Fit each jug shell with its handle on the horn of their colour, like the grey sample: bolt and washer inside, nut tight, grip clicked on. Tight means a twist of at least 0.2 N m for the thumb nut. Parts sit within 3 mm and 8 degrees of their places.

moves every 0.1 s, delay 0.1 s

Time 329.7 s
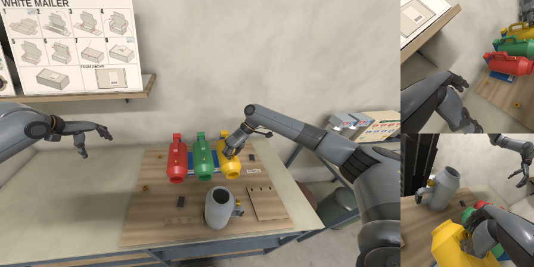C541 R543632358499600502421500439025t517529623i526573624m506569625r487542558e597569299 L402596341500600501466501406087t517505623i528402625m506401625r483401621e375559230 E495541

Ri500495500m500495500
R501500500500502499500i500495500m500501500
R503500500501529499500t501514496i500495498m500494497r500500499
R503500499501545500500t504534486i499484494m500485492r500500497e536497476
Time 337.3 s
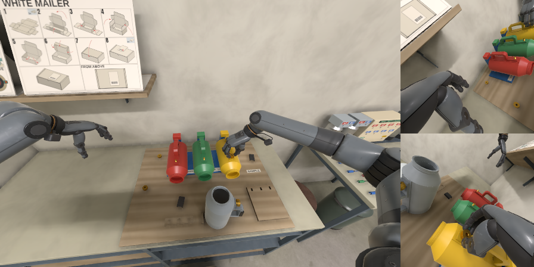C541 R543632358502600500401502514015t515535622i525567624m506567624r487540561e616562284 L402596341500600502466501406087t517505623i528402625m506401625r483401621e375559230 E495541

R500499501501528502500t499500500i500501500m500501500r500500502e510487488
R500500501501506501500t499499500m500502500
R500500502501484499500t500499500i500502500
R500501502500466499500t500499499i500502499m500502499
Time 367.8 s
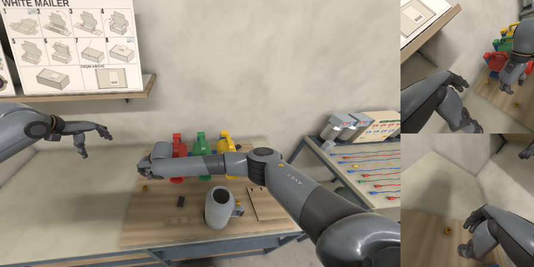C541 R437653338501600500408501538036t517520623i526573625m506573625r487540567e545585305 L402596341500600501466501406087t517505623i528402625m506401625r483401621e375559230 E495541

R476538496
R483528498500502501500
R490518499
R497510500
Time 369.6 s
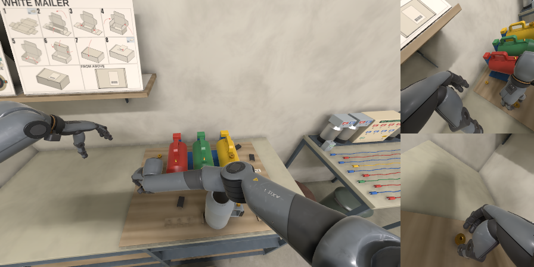C541 R429670336501600500409501541036t517520623i526573625m506573625r487540567e530589298 L402596341500600501466501406087t517505623i528402625m506401625r483401621e375559230 E495541

R501512500e494500497
R500508500e495501497
R500505500
hold
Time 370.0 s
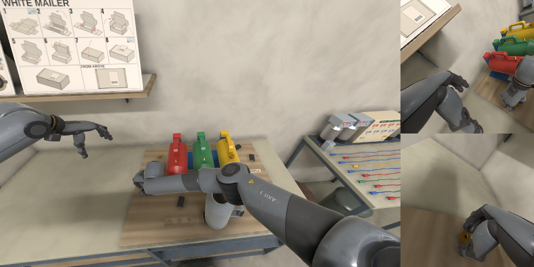C541 R429674336501600500409501541036t517520623i526573625m506573625r487540567e528589296 L402596341500600501466501406087t517505623i528402625m506401625r483401621e375559230 E495541

hold
Rt500503500i500497500m500497500
Rt500505500i500495500m500495500
Ri500495500m500495500
Rt500504500i500495500m500495500
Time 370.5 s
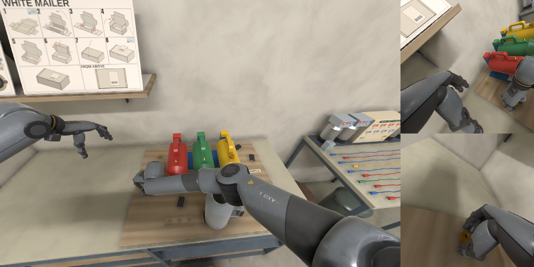C541 R429674336501600500409501541030t517524623i526570625m506570625r487540567e528589296 L402596341500600501466501406087t517505623i528402625m506401625r483401621e375559230 E495541

Rt500504500i500495500m500495500
Ri500495500m500495500
Rt500504500i500495500m500495500
Rt500499500i500499500m500495500
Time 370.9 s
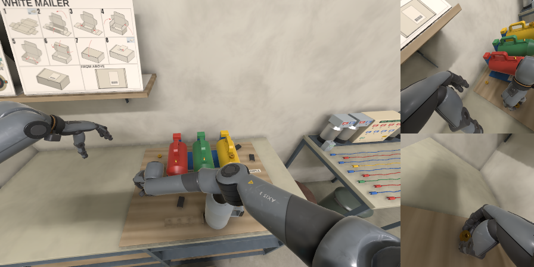C541 R429674336501600500409501541021t517527624i525565625m506564625r487540567e528589296 L402596341500600501466501406087t517505623i528402625m506401625r483401621e375559230 E495541

Rm500495500
Rt501503499i500497499m500499499
Rt501509499i500495499m500499499r500500498
Rr500500497
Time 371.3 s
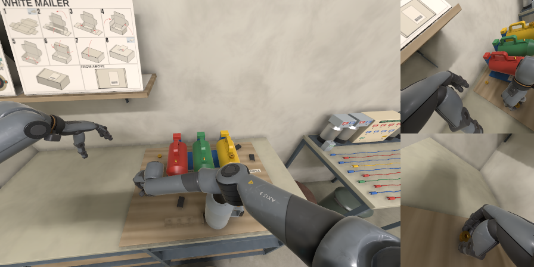C541 R429674336501600500409501541020t517526624i525563625m506561625r487540567e528589296 L402596341500600501466501406087t517505623i528402625m506401625r483401621e375559230 E495541

Rt500509498m500498499
Ri500495499m500497499r500500497
Rr500500497
Rt501508498
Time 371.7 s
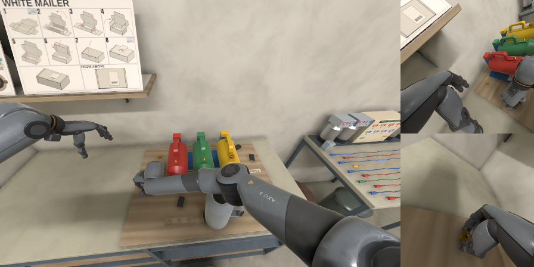C541 R429674336501600500409501541018t516528623i525564625m506562625r487540563e528589296 L402596341500600501466501406087t517505623i528402625m506401625r483401621e375559230 E495541

Ri500494498r500500497
Rm500496498
R500496500t502509498r500500497
R501491500
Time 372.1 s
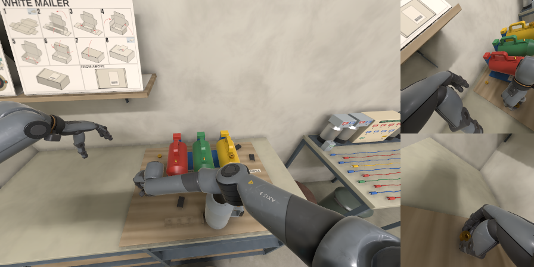C541 R429673336501600500409501541018t516527623i525563625m506561624r487540559e528589297 L402596341500600501466501406087t517505623i528402625m506401625r483401621e375559230 E495541

R504481502500498500500r500501498
R509471503500495500500t501510498
R516462504500492500500r500501499
R521456504500489500500t501511497i499494498r500501499e531468525
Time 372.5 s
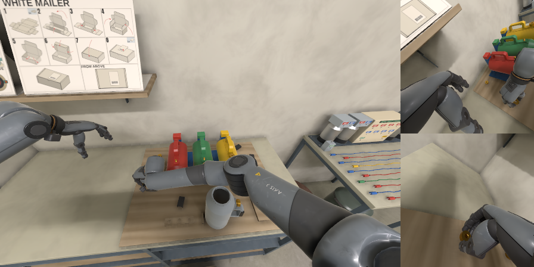C541 R433662337501600501406500535018t517528624i525563625m506561624r487541557e537583304 L402596341500600501466501406087t517505623i528402625m506401625r483401621e375559230 E495541

R525453505500486500500r500501499
R527452505499485499500r500501499
R527453505499484499500
R527456505499484500500
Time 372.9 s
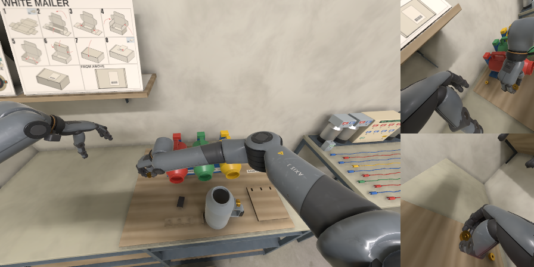C541 R443642340501600501401501515018t516528623i525563625m506561624r486543556e550568312 L402596341500600501466501406087t517505623i528402625m506401625r483401621e375559230 E495541

R530464506499483500500
R532471506499482499500
R533479506499481500500
R534485507499481500500
